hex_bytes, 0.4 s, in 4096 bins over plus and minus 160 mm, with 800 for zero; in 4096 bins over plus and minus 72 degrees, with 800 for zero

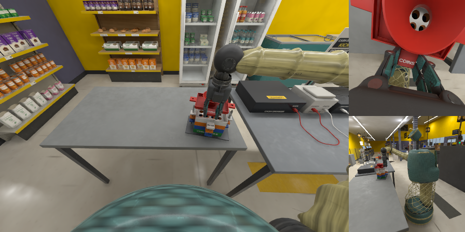R 170 366 392, -1 100 1, 96 1 -27, 39. Base. Head -1 45. Camera 567, 0 71 71, 100 0 0

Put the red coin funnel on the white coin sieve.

7C08AC86A8067FB7C8BD1800800800800800
